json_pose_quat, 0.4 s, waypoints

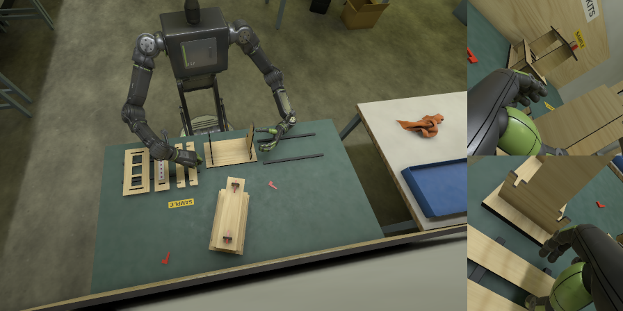R 502 -161 55, 1 -1 -100, 11 99 -1, 54, tips 15 12 124, 24 81 125, 6 82 125, -10 40 67, -22 39 60. L 488 201 116, -13 -99 11, -99 13 -2, 77, tips 15 -1 124, 21 -93 125, 4 -93 126, -13 -93 121, -28 -94 107. Base. Camera 987 -120 1050, -42 16 -89, 28 96 4
{"right": {"position": [0.502, -0.161, 0.055], "rotation": [0.003, 0.056, 0.998, -0.004], "gripper": 0.054, "thumb": [0.015, 0.012, 0.124], "index": [0.024, 0.081, 0.125], "middle": [0.006, 0.082, 0.125], "ring": [-0.010, 0.040, 0.067], "little": [-0.022, 0.039, 0.060]}, "left": {"position": [0.488, 0.201, 0.116], "rotation": [0.557, 0.435, -0.505, 0.495], "gripper": 0.077, "thumb": [0.015, -0.001, 0.124], "index": [0.021, -0.093, 0.125], "middle": [0.004, -0.093, 0.126], "ring": [-0.013, -0.093, 0.121], "little": [-0.028, -0.094, 0.107]}, "base": [0.000, 0.000, 0.000]}

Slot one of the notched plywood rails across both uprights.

{"right": {"position": [0.502, -0.161, 0.049], "rotation": [0.005, 0.056, 0.998, -0.005], "gripper": 0.046, "thumb": [0.015, 0.017, 0.124], "index": [0.024, 0.079, 0.125], "middle": [0.006, 0.080, 0.125], "ring": [-0.010, 0.040, 0.065], "little": [-0.021, 0.039, 0.059]}, "left": {"position": [0.489, 0.201, 0.115], "rotation": [0.558, 0.435, -0.505, 0.494], "gripper": 0.078, "thumb": [0.016, 0.000, 0.124], "ring": [-0.013, -0.094, 0.121]}}
